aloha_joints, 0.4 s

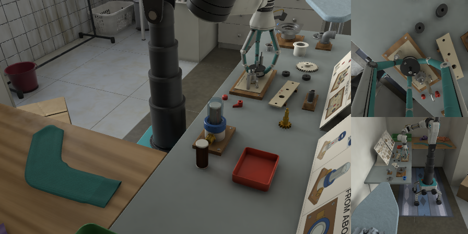R joints 67 36 -88 110 -112 87 -32, 389 -65 862, -1 -3 -100, 28 -96 2, 44, tips 0 -26 199, 25 15 199, -26 15 199. Torso joints 434. Base. Camera 543 -1124 1377, -34 76 -56, 92 38 -5
[1.171, 0.634, -1.531, 1.916, -1.954, 1.522, -0.566, 0.25, 0.000, -0.026, 0.199, 0.025, 0.015, 0.199, -0.026, 0.015, 0.199, 0.434, 0.000, 0.000, 0.000]

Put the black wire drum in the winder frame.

[1.170, 0.633, -1.532, 1.916, -1.955, 1.522, -0.566, 0.30, 0.000, -0.031, 0.199, 0.029, 0.017, 0.199, -0.030, 0.017, 0.199, 0.434, 0.000, 0.000, 0.000]
